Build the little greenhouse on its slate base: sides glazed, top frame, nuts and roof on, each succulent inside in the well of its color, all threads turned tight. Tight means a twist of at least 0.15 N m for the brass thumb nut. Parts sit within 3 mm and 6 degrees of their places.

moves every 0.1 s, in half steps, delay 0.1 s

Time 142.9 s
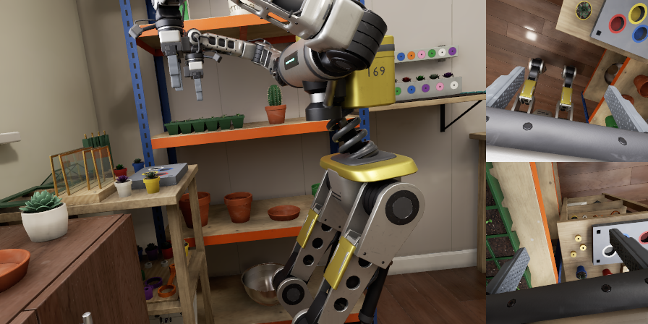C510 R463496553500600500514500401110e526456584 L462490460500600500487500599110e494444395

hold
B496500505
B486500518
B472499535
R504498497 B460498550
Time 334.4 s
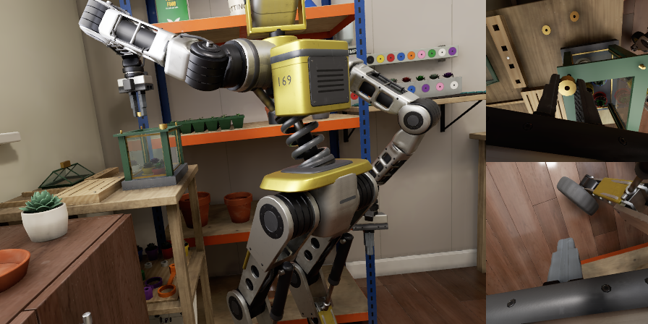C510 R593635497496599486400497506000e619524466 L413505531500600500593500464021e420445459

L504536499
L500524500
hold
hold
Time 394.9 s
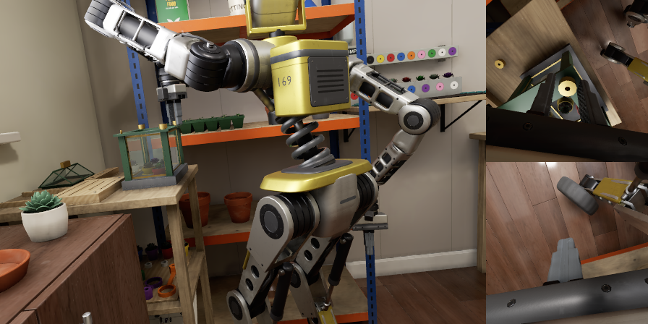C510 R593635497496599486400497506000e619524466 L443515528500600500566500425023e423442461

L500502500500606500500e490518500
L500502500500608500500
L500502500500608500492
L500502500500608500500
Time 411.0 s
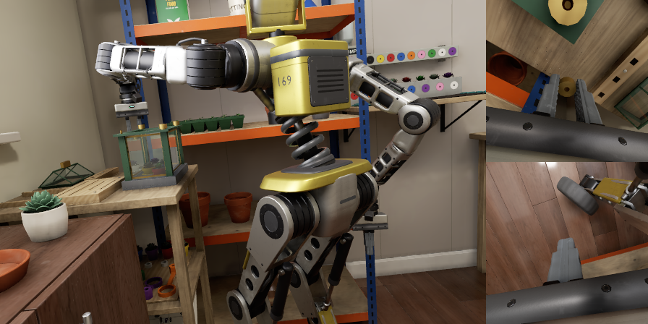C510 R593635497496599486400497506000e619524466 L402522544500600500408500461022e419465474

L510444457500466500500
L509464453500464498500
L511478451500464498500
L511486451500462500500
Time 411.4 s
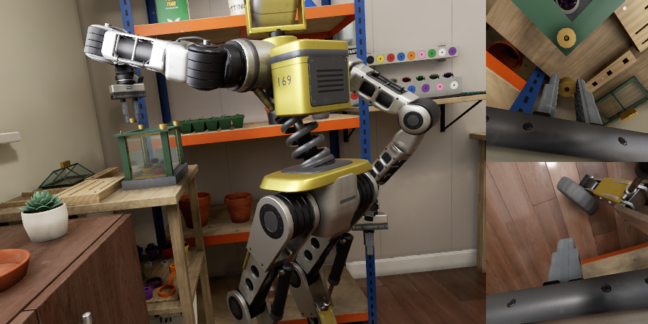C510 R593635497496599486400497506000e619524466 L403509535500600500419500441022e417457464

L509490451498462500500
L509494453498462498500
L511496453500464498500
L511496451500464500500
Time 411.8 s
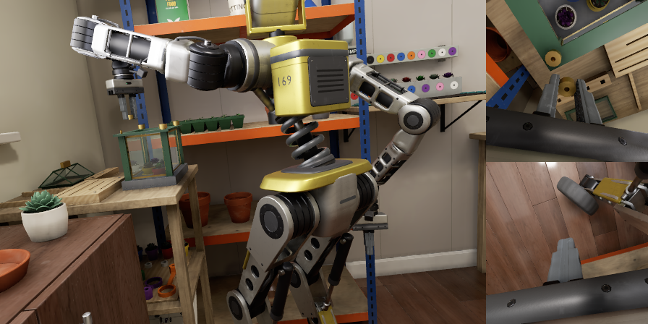C510 R593635497496599486400497506000e619524466 L406506525500600500439500421022e414455453

L511496451500462500500
L509496453500462500500e499494453
L509496453498462500500
L511494451500464500500
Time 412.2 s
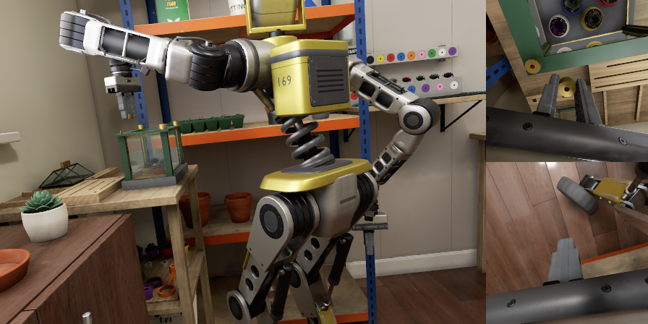C510 R593635497496599486400497506000e619524466 L408505514500600500464500407022e413454442

L511494451500464500500
L509494451500462498500
L509496453500462498500
L511496453498464500500
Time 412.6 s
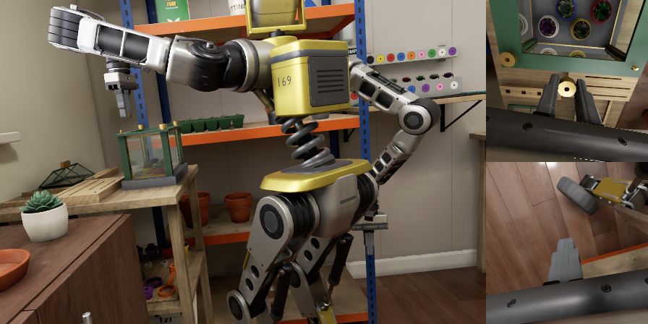C510 R593635497496599486400497506000e619524465 L410504504500600501491500400022e413455432

L511496451498464500500
L511494453500462500500
L509494453500462500500
L509496451500464498500
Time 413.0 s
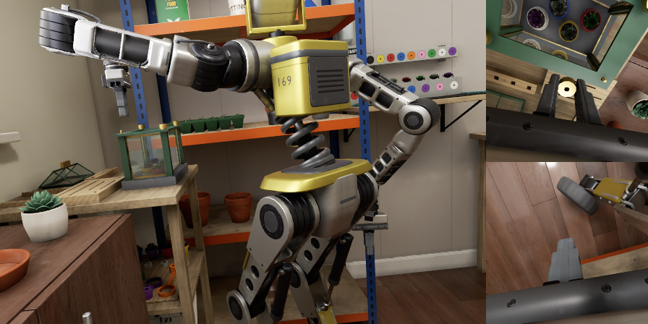C510 R593635497496599486400497506000e619524466 L413503493500600500519500402022e414459422

L511500453500464498500
L510514459500468500500
L508528468498474500500
L504538479498484500500
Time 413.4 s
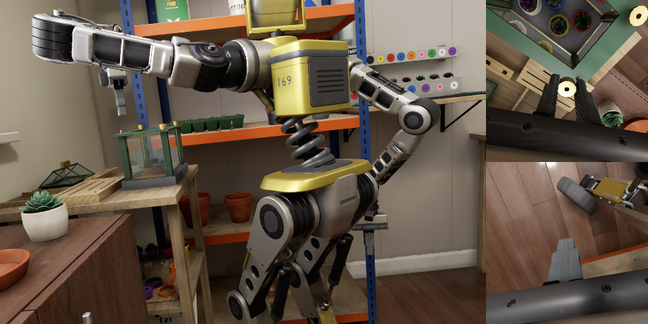C510 R593635497496599486400497506000e619524466 L415504483500600501545501410022e415464413

L500540492500488500500
L500526498500462500500e502502491
L498508500500428500500
L500498502500412500500
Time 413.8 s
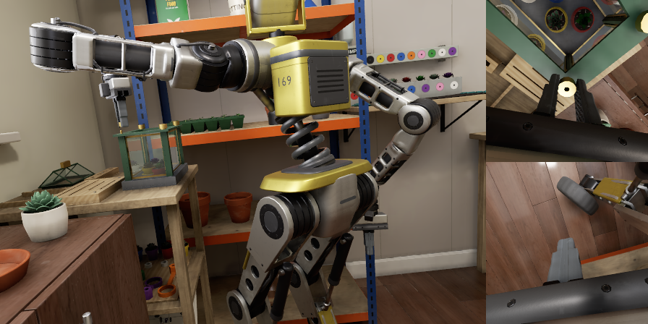C510 R593635497496599486400497506000e619524466 L415511480500600500561500421022e416468409

L500500502500416500500
L500500500500448500500
hold
hold
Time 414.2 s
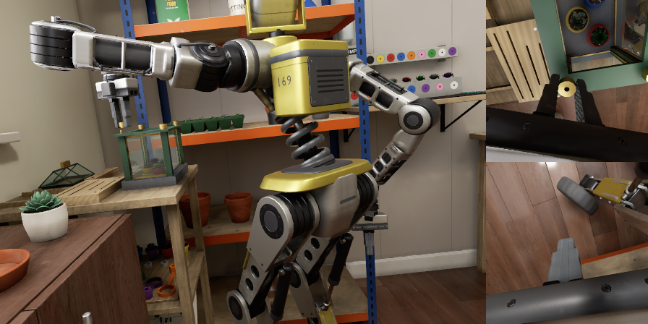C510 R593635497496599486400497506000e619524466 L415511481500600500593500462022e416468410

L500500500500500500500
hold
L500500498
L496502489
L492504481
L495508485
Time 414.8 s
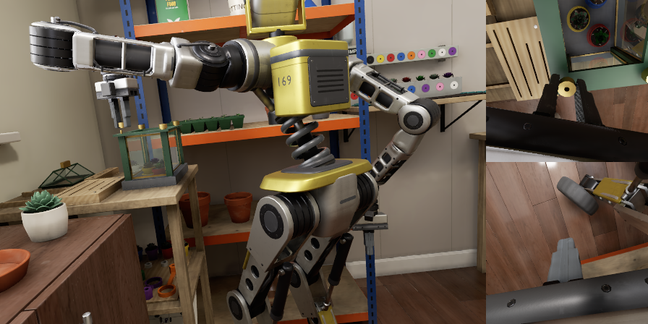C510 R593635497496599486400497506000e619524466 L415512480500600500594500465022e416469409

L499512494
L500514500
L500512500
hold
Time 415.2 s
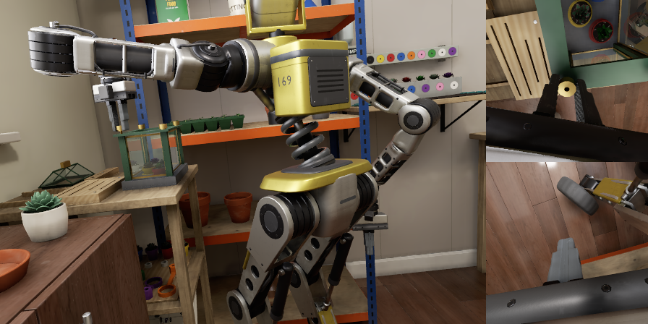C510 R593635497496599486400497506000e619524466 L414514478500600500594500465022e417471407

L500502500
hold
hold
L500502500500544500500
L500502500500590500500
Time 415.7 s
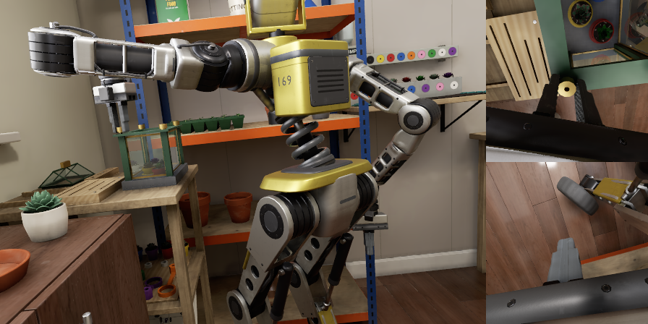C510 R593635497496599486400497506000e619524466 L414515478500600500592500462022e417471407

L500502500500608500500
L498502500500610500500e502496498
L498502500500610500500
L498502500500610500500
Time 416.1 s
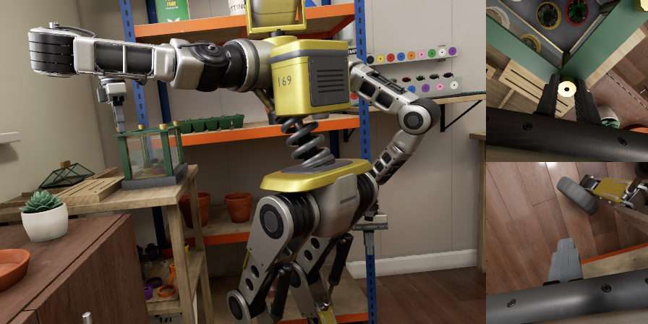C510 R593635497496599486400497506000e619524466 L414515478500600500537500407022e417471407

L498502500500608500500
L498502500500608500500
L498502500500608500500
L498502500500608500500
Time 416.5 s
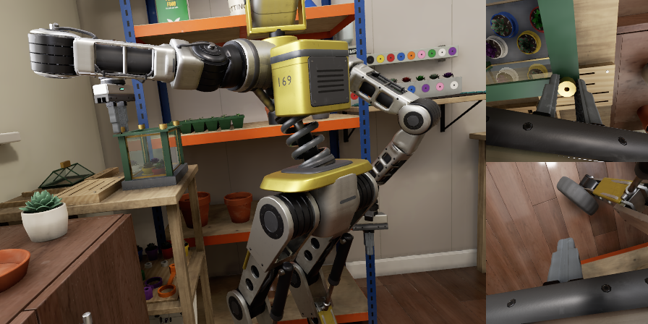C510 R593635497496599486400497506000e619524466 L414515478500600500458500409022e417472407

L498502500500610500500e502496498
L500502500500610500500
L500502502500608500500
L500502502500608500500
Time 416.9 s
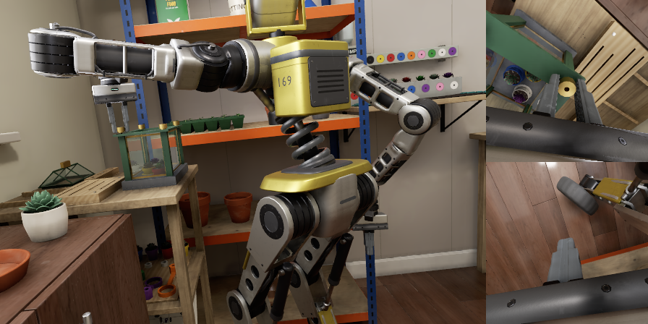C510 R593635497496599486400497506000e619524465 L414515478500600500409500460022e417472406

L500502500500610500500
L500502500500610500500
L500502500500610500500e502496498
L500502500500608500500
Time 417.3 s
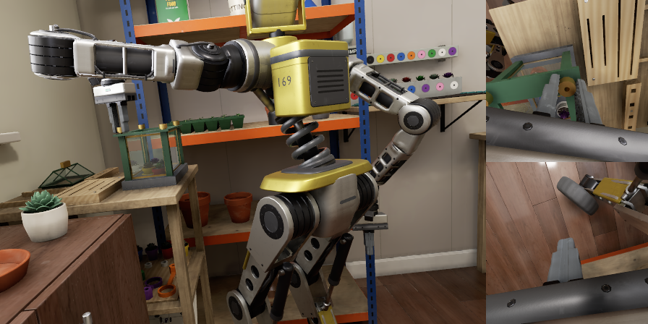C510 R593635497496599486400497506000e619524465 L414515478500600500412500548022e416472407

L500502500500608500500
L500502500500610500500
L500502500500610500500
L500502500500608500500
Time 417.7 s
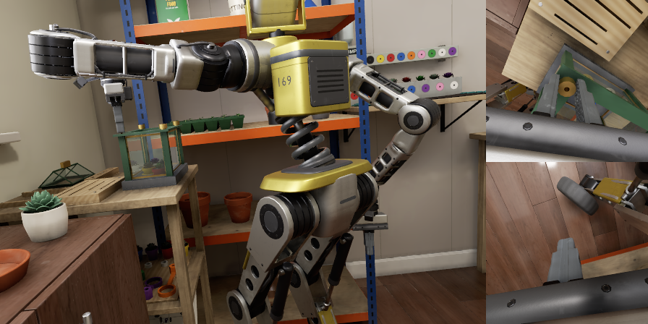C510 R593635497496599486400497506000e619524466 L414515478500600500466500594022e416472407

L500502500500608500500
L500502500500610500500e502496498
L500502500500610500500
L500502500500608500500
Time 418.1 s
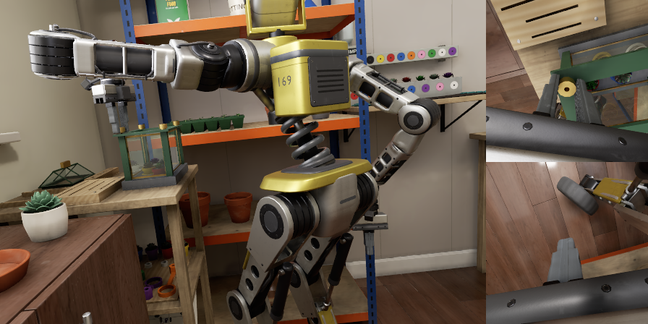C510 R593635497496599486400497506000e619524466 L414515478500600500554500584022e416472407

L500502500500608500500
L500502500500602500500
L500502500500564500500
L500502500500524500500
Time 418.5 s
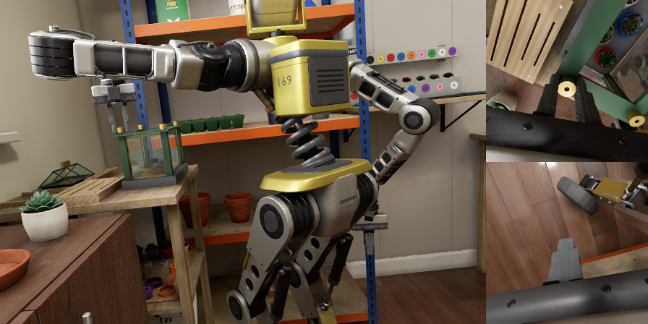C510 R593635497496599486400497506000e619524466 L414515478500600500597500525022e416473407

hold
hold
L500502500500452500510
L500502500500406500509
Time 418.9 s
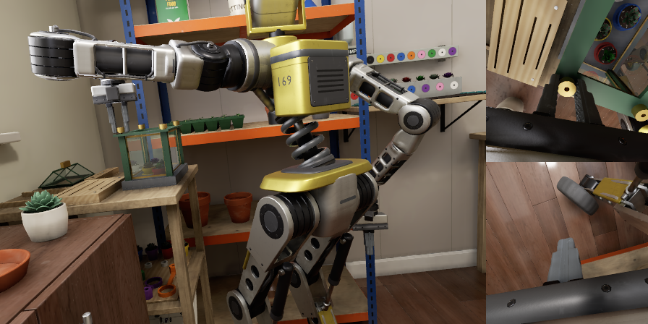C510 R593635497496599486400497506000e619524466 L414515478500600500598500520022e416473407

L500502500500388500500e502496498
L500500500500388500500
L500498500500390500500
L500500500500390500500
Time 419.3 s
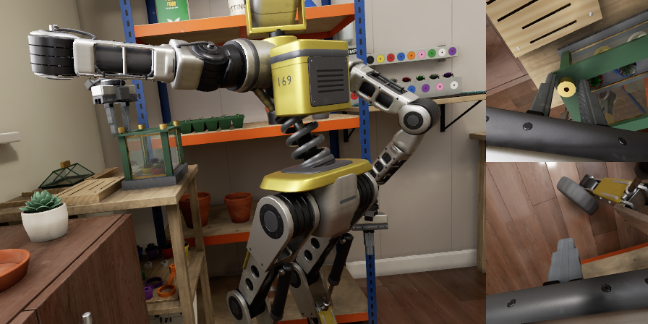C510 R593635497496599486400497506000e619524466 L414515478500600500549500587031e416472407

L498500500500390500500
L500498500500390500500e502494498
L500500500500390500500
L500500500500390500500
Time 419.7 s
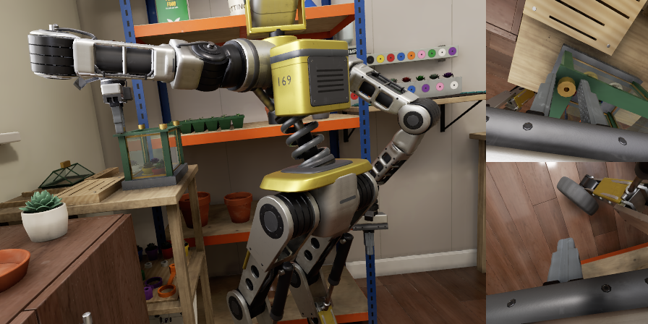C510 R593635497496599486400497506000e619524466 L414515478500600500469500595031e416472407

L500500500500390500500
L500500500500390500500
L500500500500390500500
L500500500500388500500e502494500
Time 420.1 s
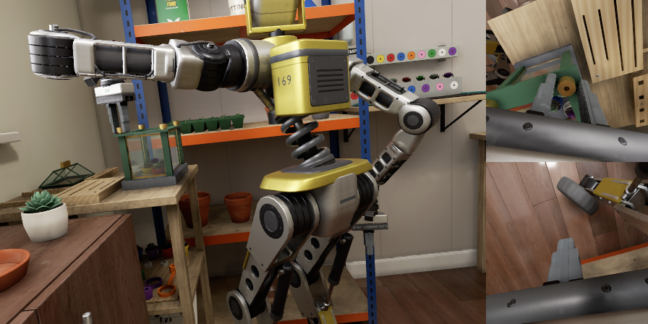C510 R593635497496599486400497506000e619524466 L414515478500600500414500551031e416472407

L500500500500388502500
L500498500500390502500
L500500500500390500500
L500500500500390500500
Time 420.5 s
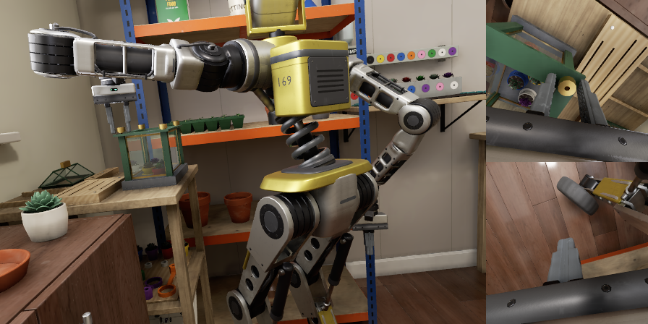C510 R593635497496599486400497506000e619524466 L414515478500600500408500461031e417472407

L500500500500390500500
L500500500500390500500e502494498
L500500500500390500500
L500498500500390500500
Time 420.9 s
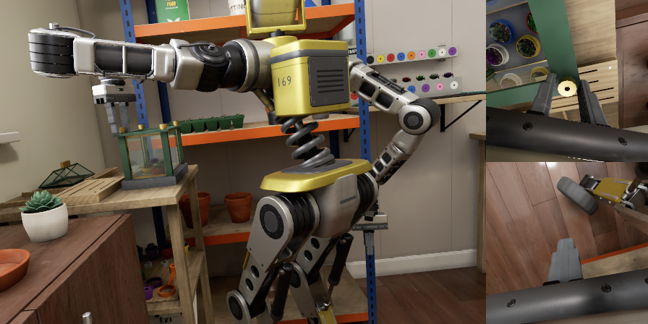C510 R593635497496599486400497506000e619524466 L414515478500600500467500406031e417472407

L500500500500390500500
L500500500500390500500
L500500500500390500500
L500500500500388500500e502494498
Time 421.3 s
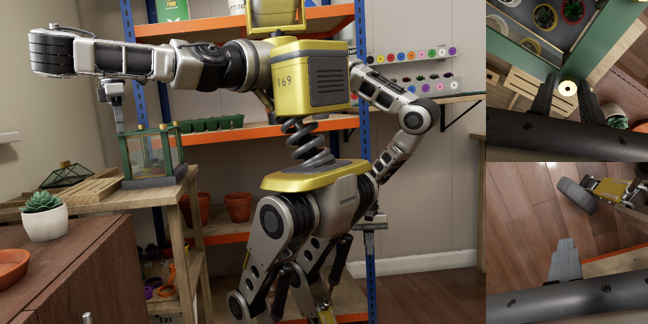C510 R593635497496599486400497506000e619524465 L414515478500600500537500407031e417472407

L500500500500388500500
L500500500500398500500
L500502500500436500500
L500500500
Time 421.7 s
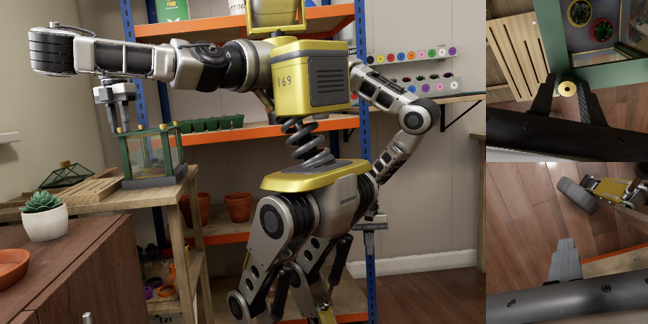C510 R593635497496599486400497506000e619524465 L414515478500600500595500469031e417471407

hold
hold
L500500500500546500485
L500500500500592500500
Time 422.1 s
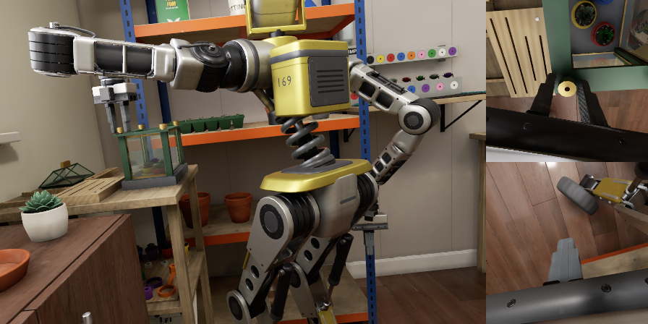C510 R593635497496599486400497506000e619524465 L414515478500600500595500469031e417471407

L500500500500608500500
L500500500500610500500e502494498
L500500500500612500500
L500502500500612500500
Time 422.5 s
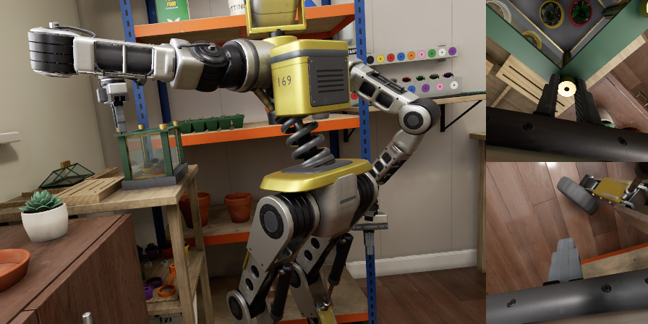C510 R593635497496599486400497506000e619524466 L414515478500600500543500410022e417471406

L500502500500610500490
L500502500500610500500
L500502500500610500500
L498502500500610500500
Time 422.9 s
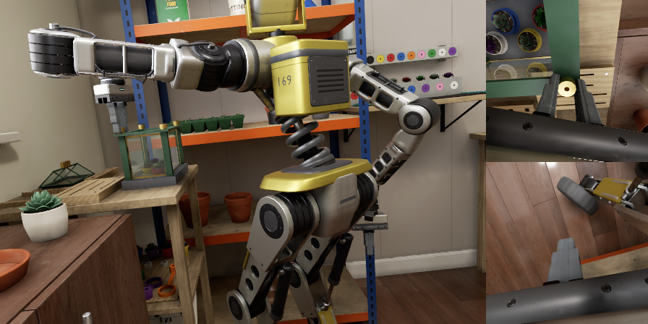C510 R593635497496599486400497506000e619524466 L414515478500600500472500404022e417472406

L498502500500610500500
L498502500500610500500e502496498
L500502500500610502500
L500502500500610502500
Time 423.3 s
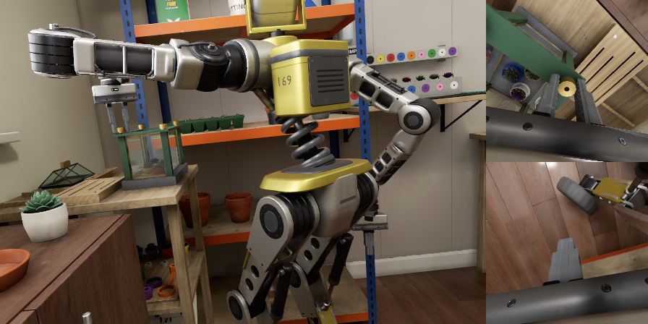C510 R593635497496599486400497506000e619524466 L414515478500600500411500455022e417472406

L500502500500612500500
L498502500500612500500
L500502500500610500500
L500502500500610500500e500498502
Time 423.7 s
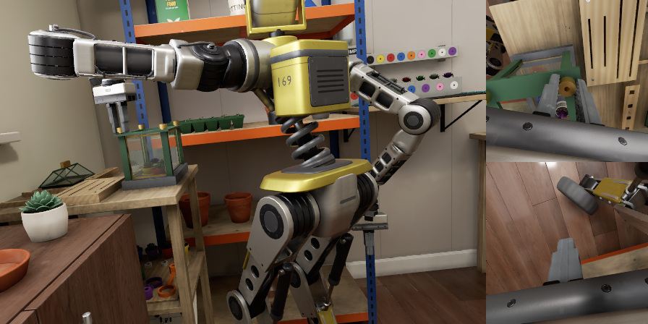C510 R593635497496599486400497506000e619524466 L414515478500600500411500546022e417472406

L500502500500610500500
L500502500500610500500
L500502500500610500500
L500502500500612500500
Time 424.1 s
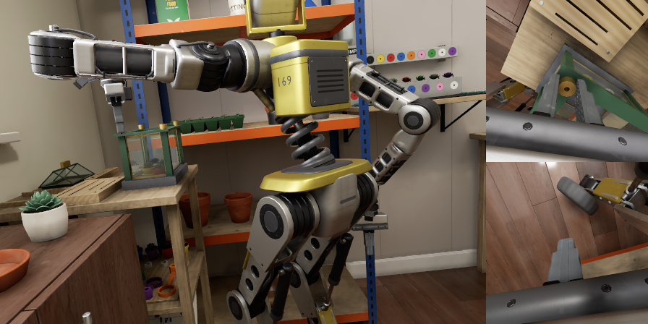C510 R593635497496599486400497506000e619524466 L414515478500600500463500593022e416472407

L500502500500612500500e502496498
L500502500500610500500
L500502500500610500500
L500502500500610500500
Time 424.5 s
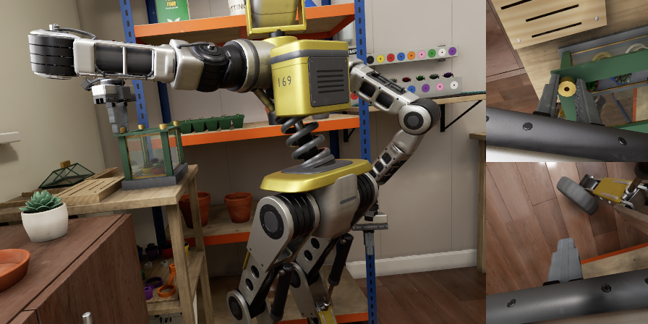C510 R593635497496599486400497506000e619524465 L414515478500600500553500585022e416472407

L500502500500610500500
L500502500500604500500
L500502500500564500500
L500502500500522500500
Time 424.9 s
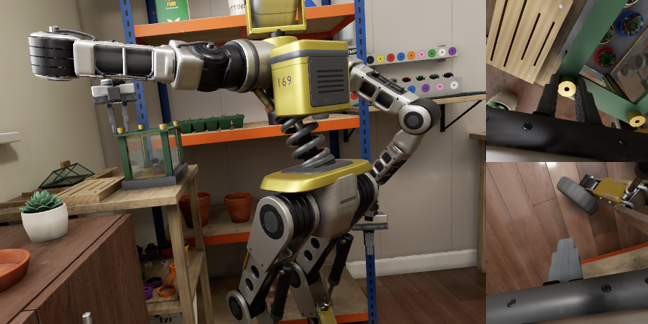C510 R593635497496599486400497506000e619524465 L414515478500600500597500524022e416473407

L500502500500504500500
hold
L500502500500492500510
L500502500500454500509e502494498
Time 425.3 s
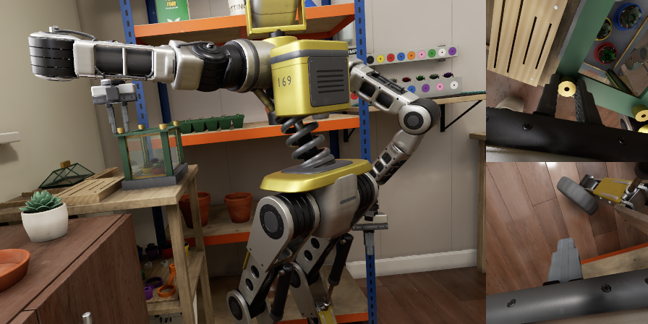C510 R593635497496599486400497506000e619524465 L414515478500600500598500520022e416473407

L500502500502412500500
L500498500500392500500
L500500500500390500500
L498500500500390500500
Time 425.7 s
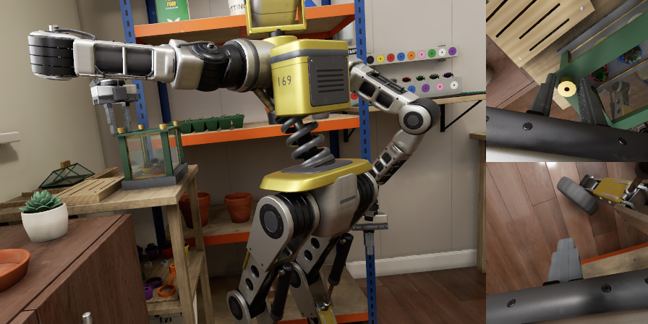C510 R593635497496599486400497506000e619524466 L414515478500600500566500575031e416473407

L500500500500390500500
L500500500500390500500e502494500
L500500500500390500500
L500498500500388500500
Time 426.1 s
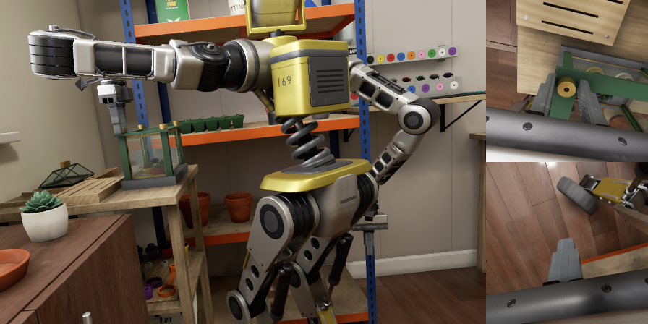C510 R593635497496599486400497506000e619524466 L414515478500600500500500600031e416472407

L500500500500390500500
L500500500500390500500
L500500500500390500500
L500500500500390500500e502494498
